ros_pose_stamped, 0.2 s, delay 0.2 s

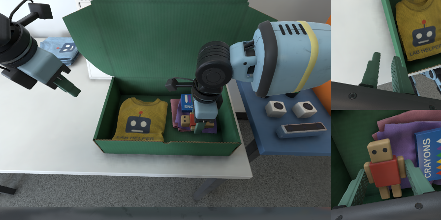R 463 -96 839, 0 1 -100, 100 -1 0, 60. L 461 224 980, 23 -13 -96, -50 -87 0, 20. Base. Head 0 54. Camera 201 0 1259, 58 0 -81, 0 -100 0
right_pose: {position: {x: 0.4627, y: -0.0957, z: 0.8390}, orientation: {x: -0.711, y: -0.703, z: -0.001, w: 0.003}}
right_gripper: {position: 0.0595}
left_pose: {position: {x: 0.4611, y: 0.2236, z: 0.9801}, orientation: {x: 0.957, y: -0.257, z: 0.129, w: 0.035}}
left_gripper: {position: 0.0197}
base: {forward: 0.0000, left: 0.0000, turn_left: 0.000}
head: {pan: 0.001, tilt: 0.950}

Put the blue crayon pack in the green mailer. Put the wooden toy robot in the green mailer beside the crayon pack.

right_pose: {position: {x: 0.4637, y: -0.0958, z: 0.8315}, orientation: {x: -0.711, y: -0.703, z: -0.001, w: 0.003}}
right_gripper: {position: 0.0556}
left_pose: {position: {x: 0.4611, y: 0.2237, z: 0.9801}, orientation: {x: 0.957, y: -0.256, z: 0.130, w: 0.035}}
base: {forward: 0.0000, left: 0.0002, turn_left: 0.000}
